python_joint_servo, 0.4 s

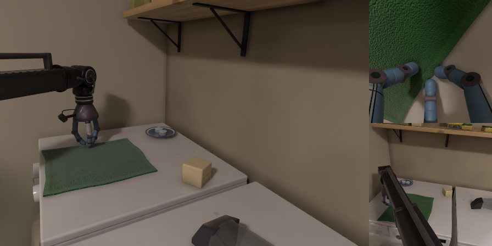R joints 50 253 253 -1 -90 -50, 650 -729 15, -1 0 -100, 100 -1 -1, 23, tips 0 -29 146, 13 8 146, -12 7 147. Torso joints 629. Camera -232 -607 362, 81 -50 -30, -51 -86 4
arm.servo_j([0.879, 0.253, 0.253, -0.010, -1.576, -0.872])
arm.gripper.move(0.023)
arm.move_thumb(0.000, -0.029, 0.146)
arm.move_index(0.013, 0.008, 0.146)
arm.move_middle(-0.012, 0.007, 0.147)
torso.move(0.629)

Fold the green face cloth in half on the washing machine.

arm.servo_j([0.881, 0.253, 0.253, 0.001, -1.569, -0.873])
arm.gripper.move(0.014)
arm.move_thumb(0.000, -0.031, 0.147)
arm.move_index(0.007, 0.004, 0.146)
arm.move_middle(-0.006, 0.003, 0.147)
